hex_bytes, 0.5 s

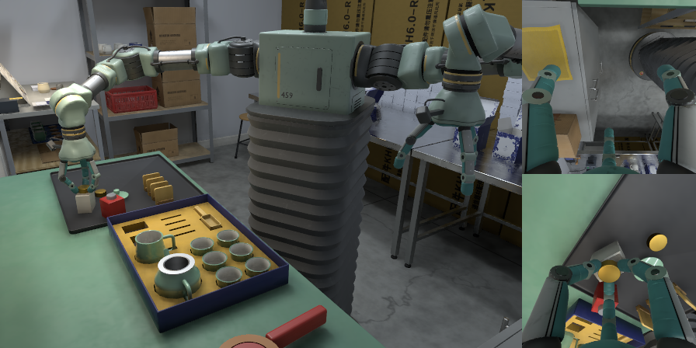R -511 479 1073, 0 100 0, 76 0 65, 29, tips 0 -22 147, 19 11 147, -20 12 147. L 343 275 703, 0 100 0, -88 0 47, 142, tips 0 82 147, 71 -41 147, -71 -41 147. Base. Camera 1456, 0 38 93, 100 0 0

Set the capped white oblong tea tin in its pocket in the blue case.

7FE80070D800800800E6C8008008008008008008017F27FF800800800800800800000800800800800800800800800800800800800
